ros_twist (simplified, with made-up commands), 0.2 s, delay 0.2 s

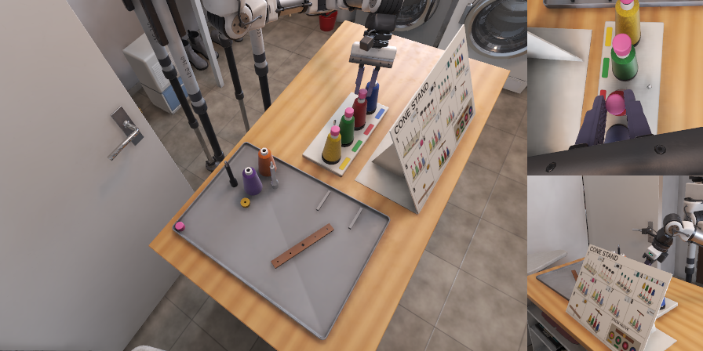R 640 161 162, 27 -42 -87, -84 -54 0, 23. Base. Camera 1020 -397 820, -45 23 -86, 60 79 -11

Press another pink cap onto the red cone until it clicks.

twist: {linear: {x: 0.000, y: -0.001, z: -0.025}, angular: {x: 0.00, y: 0.00, z: 0.00}}
gripper: {position: 0.000}
cmd_vel: {linear: {x: 0.000, y: 0.000}, angular: {z: 0.00}}
